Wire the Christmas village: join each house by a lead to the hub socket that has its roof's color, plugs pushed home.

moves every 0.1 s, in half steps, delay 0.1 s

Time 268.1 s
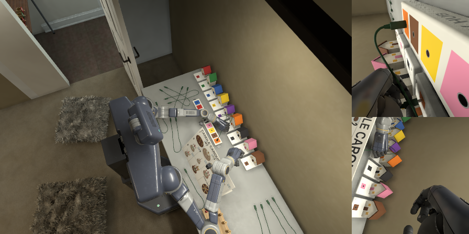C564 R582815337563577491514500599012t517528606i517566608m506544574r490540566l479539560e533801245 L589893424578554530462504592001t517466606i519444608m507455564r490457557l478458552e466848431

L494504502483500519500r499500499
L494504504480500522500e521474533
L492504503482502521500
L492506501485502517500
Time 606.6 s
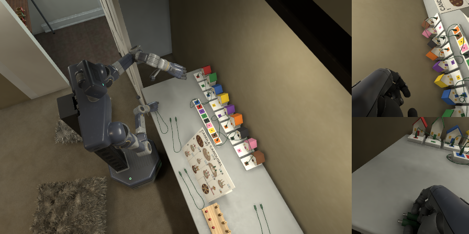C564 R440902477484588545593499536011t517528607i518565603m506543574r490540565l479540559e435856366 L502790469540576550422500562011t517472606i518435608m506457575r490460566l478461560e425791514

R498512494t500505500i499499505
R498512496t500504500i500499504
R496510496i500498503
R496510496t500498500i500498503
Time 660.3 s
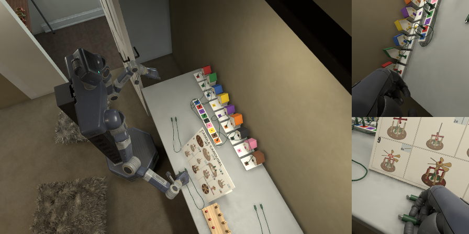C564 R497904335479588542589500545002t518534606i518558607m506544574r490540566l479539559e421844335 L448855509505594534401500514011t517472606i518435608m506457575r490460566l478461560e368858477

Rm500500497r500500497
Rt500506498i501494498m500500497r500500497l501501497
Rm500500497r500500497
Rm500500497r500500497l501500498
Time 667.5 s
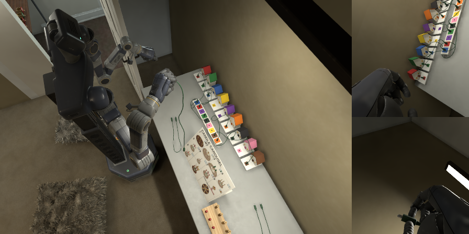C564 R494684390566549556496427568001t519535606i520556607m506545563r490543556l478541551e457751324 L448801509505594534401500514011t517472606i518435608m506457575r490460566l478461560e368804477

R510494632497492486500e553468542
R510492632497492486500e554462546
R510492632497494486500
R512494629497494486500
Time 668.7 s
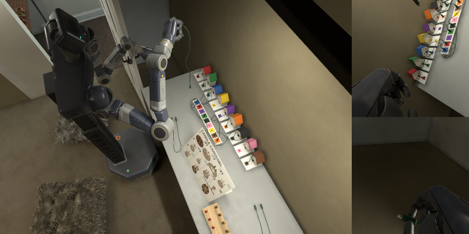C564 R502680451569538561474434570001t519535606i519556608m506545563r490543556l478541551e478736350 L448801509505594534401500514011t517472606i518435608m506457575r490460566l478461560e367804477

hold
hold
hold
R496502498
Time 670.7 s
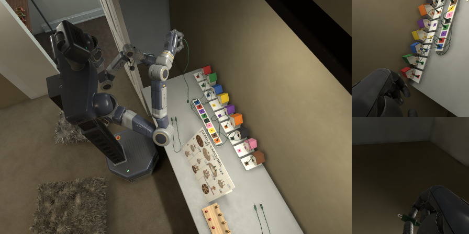C564 R502698450569538561474434570002t519534606i519556608m506545562r490543556l478542551e478755350 L448819509505594534401500514011t517472606i518435608m506457575r490460566l478461560e367822475

R496540500e502532504 L498540500e507542512
R496540500e502534502 L498542500e507542510
R496542500e502536502 L498544498e505542508
R496540500e502534502 L496542498e505542512
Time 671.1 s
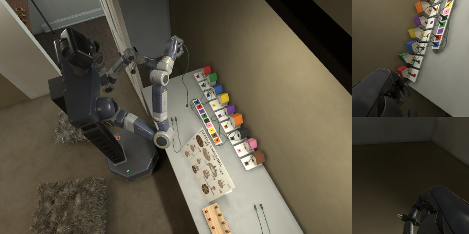C564 R502707450569538561474434570002t519534606i519556608m506545562r490543556l478542551e478764350 L448828509505594534401500514011t517472606i518435608m506457575r490460566l478461560e367831475

R496540500e502534502 L496542500e505542512
R498542500e502536502 L498542500e505542510
R498544500e502536502 L498544500e505540510
R496542500e502536502 L498542500e505540510
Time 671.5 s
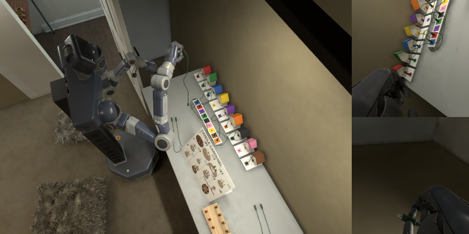C564 R502716450569538561474434570002t519534606i519556608m506545562r490543556l478542551e478773350 L448837509505594534401500514011t517472606i518435608m506457575r490460566l478461560e367840476

R496540498e502534502 L498540500e507540510
R496540498e502534502 L498540500e505540510
R498540500e502534502 L496542500e505540510
R496542500e502534502 L496544500e505542510
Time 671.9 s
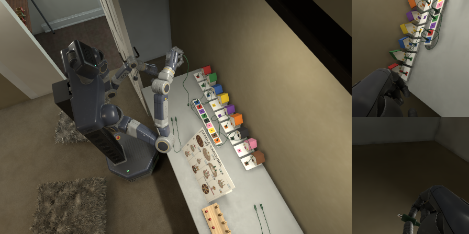C564 R502725450569538561474434570002t519534606i519556608m506545562r490543556l478542551e478782350 L448846509505594534401500514011t517472606i518435608m506457575r490460566l478461560e367849476

R496542500e502534502 L498542498e507542512
R496536500e502530504 L498536500e509542515
R498528500e504522506 L498528500e512538521
R496518500t499504498i501495497m500500501 L498518500e509524517
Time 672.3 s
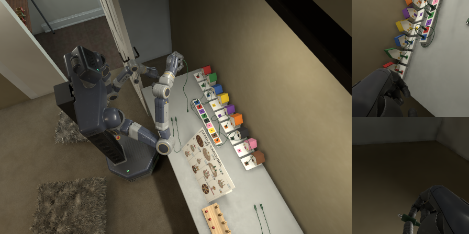C564 R502733450569538561474434570002t519534606i519556608m506545562r490543556l478542551e478790350 L448854509505594534401500514011t517472606i518435608m506457575r490460566l478461560e368858477

Le507508512
hold
hold
hold
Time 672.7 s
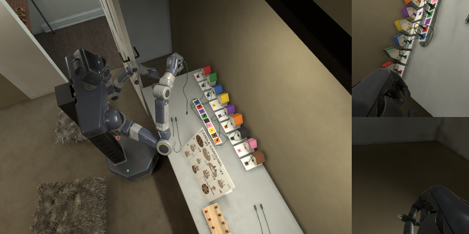C564 R502734450569538561474434570002t519534606i519556608m506545563r490543556l478542551e478791350 L448855509505594534401500514011t517472606i518435608m506457575r490460566l478461560e368859477

hold
L498504500
R498502500
hold
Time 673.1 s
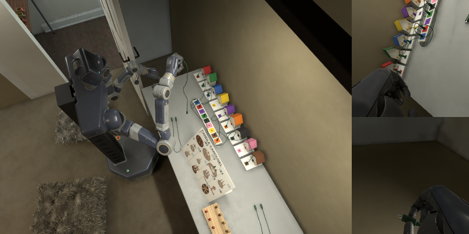C564 R502735450569538561474434570002t519534606i519556608m506545563r490543556l478542551e478791350 L448855509505594534401500514011t517472606i518435608m506457575r490460566l478461560e368859477

hold
R498532498
R504566496498502500500
R517592491492510503500
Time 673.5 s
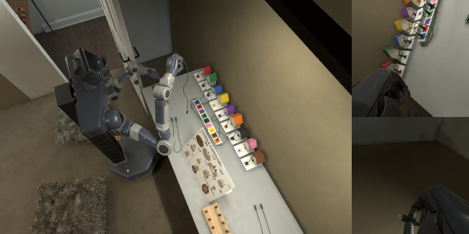C564 R502739450569538561474434571002t519534606i519556608m506545563r490543556l478542551e477797349 L448855509505594534401500514011t517472606i518435608m506457575r490460566l478461560e368859477

R531604486488518503500t500506498i501494497e478546476
R541608481484524503500t500507497i501493496
R544608479482526505500t500508497i501492496
R546606478482528505500t501509496i502492495
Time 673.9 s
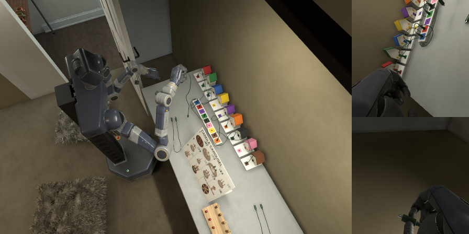C564 R511762446576545547487441579001t518534606i519556607m506545563r490543556l478542551e472808345 L448855509505594534401500514011t517472606i518435608m506457575r490460566l478461560e368859477

R548604476480530506500t501510496i502491495
R550602474480532506500t501510495i502490494
R550600474480532506500e488528505
R550600474480532506500e491524509
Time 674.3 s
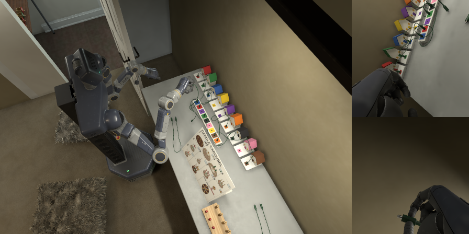C564 R522785440582554522508452587001t518535606i520556608m506545563r490543556l478542551e467817345 L448855509505594534401500514011t517472606i518435608m506457575r490460566l478461560e368859477

R550600474480532506500t501508496i501491495m500500499e493526515
R550600474480532506500t501509495i501490494
R550600472480532506500t501510495
R548602472482532505500t501509496i502491495
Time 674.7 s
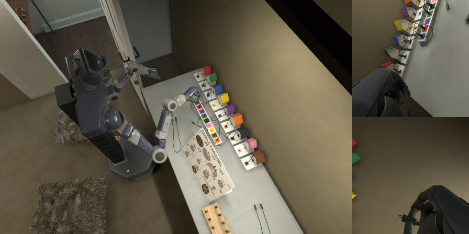C564 R534807432581559494532466588001t518535606i519556608m506545562r490543556l478542551e465825349 L448855509505594534401500514011t517472606i518435608m506457575r490460566l478461560e368859477

R548604472482534505500t501510495i502490494
R546604472482534505500e498518530
R546606472482532505500
R544606473484530505500
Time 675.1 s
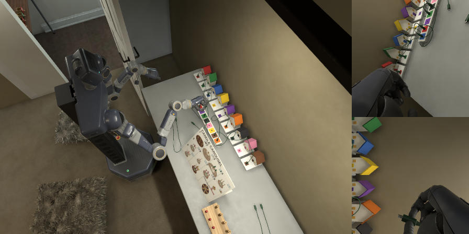C564 R545830425573560466555479581001t518535606i519556608m506545562r490543556l478542551e463831355 L448855509505594534401500514011t517472606i518435608m506457575r490460566l478461560e368859477

R542608473484530505500
R540608473486530503500e507508540
R536608473486528503500e509502541
R532606475488524503500e509500545
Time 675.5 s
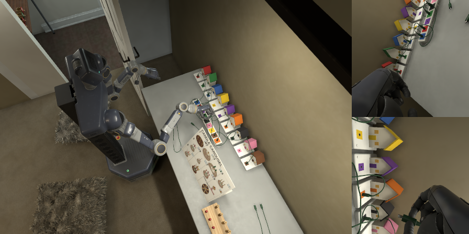C564 R554854418560558444573490568001t518535606i519556608m506545562r490543556l478542551e464833364 L448855509505594534401500514011t517472606i518435608m506457575r490460566l478461560e368859477

R529600480490522503500
R517578487492514503500
R508552493496506502500
R502528496500502500500t501508496i502492495
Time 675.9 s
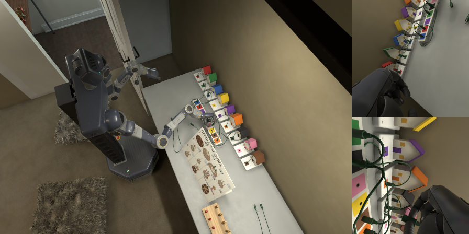C564 R559873414550554432582497558001t518535606i519556608m506545562r490543556l478542551e464834372 L448855509505594534401500514011t517472606i518435608m506457575r490460566l478461560e368859477

Rt500505498i501494497
Rt501504499i501495498
Ri500495497
hold
